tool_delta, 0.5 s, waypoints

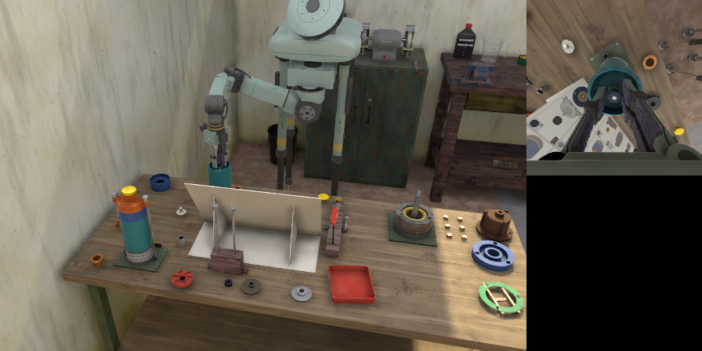R -182 929 1583, 0 100 0, 67 0 75, 25. Base. Camera 1142, 0 53 85, 100 0 0

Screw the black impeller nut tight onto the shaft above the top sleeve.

R499497500500499378500
